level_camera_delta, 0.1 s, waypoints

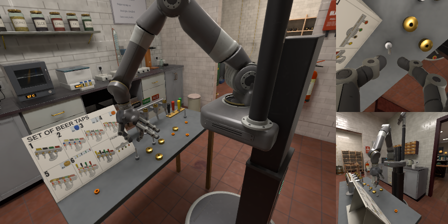R -205 458 696, 8 100 0, 100 -8 -1, 19, tips 0 -22 176, 30 125 157, 0 20 178, -30 125 157. Base. Camera 1392, -3 42 91, 100 6 0

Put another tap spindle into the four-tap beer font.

R499509495500500500501t500500500i500499500m500499500r500499501 B500500501
